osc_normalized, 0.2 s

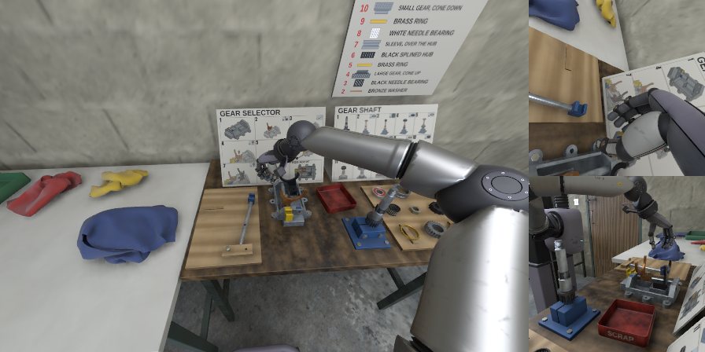R 548 -48 139, 0 -4 -100, 69 72 -2, 25, tips 13 21 105, 18 58 105, 4 59 106, -11 59 102. Base. Camera 134 -8 518, 75 -6 -66, -7 -100 0

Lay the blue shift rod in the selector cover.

[-0.102, 0.185, -0.158, 0.010, -0.012, 0.385, 0.38, 0.000, 0.000, 0.000, 0.000, 0.000, 0.000, 0.000, 0.000, 0.000, 0.000, 0.000, 0.000, 0.000, 0.000, 0.000]
